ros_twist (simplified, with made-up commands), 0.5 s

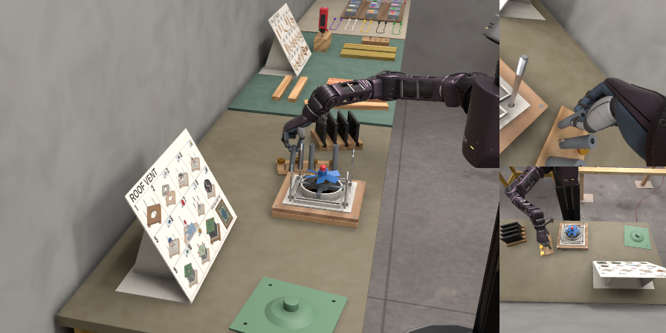R 595 -261 98, 0 0 -100, 99 -14 0, 9, tips 13 25 105, 18 46 105, 3 47 105, -8 34 56, -18 33 50. Base. Camera 798 1691 951, -3 -90 -43, -100 2 2

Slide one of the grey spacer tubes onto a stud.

twist: {linear: {x: -0.001, y: 0.002, z: 0.065}, angular: {x: 0.00, y: 0.00, z: 0.02}}
gripper: {position: 0.000}
thumb: {thumb_x: -0.006, thumb_y: -0.028, thumb_z: 0.009}
index: {index_x: 0.001, index_y: 0.015, index_z: 0.008}
middle: {middle_x: -0.001, middle_y: 0.018, middle_z: 0.010}
ring: {ring_x: 0.000, ring_y: 0.000, ring_z: 0.000}
little: {little_x: 0.000, little_y: 0.000, little_z: 0.000}
cmd_vel: {linear: {x: 0.000, y: 0.000}, angular: {z: 0.000}}
